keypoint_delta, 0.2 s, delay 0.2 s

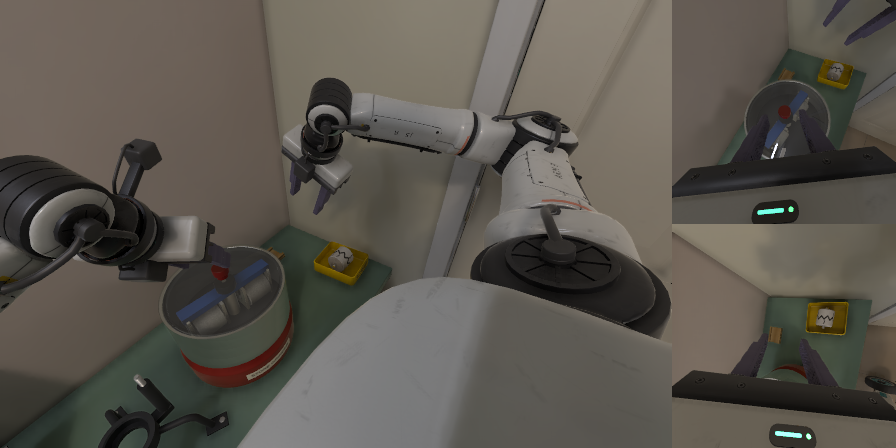R -66 326 532, -22 87 45, 76 44 -48, 59. L -218 318 326, -2 80 60, 100 0 3, 56. Base. Camera 598, 0 60 80, 100 0 0

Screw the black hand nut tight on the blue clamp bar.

R500500500 L501462468500501499500502499 B500500500
